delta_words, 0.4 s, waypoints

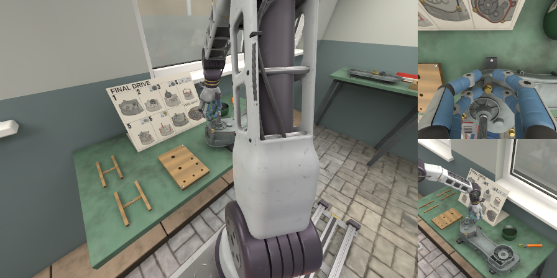R 5 367 616, -4 100 3, 75 1 66, 18, tips 18 -17 147, 18 17 147, -18 18 146, -18 -17 147. Base. Head -39 40. Camera 490, 0 64 77, 100 0 0

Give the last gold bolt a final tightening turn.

R up 14 near 3 ccw 5 open 1t500499500i500501500m500501500r500499500 B500500500
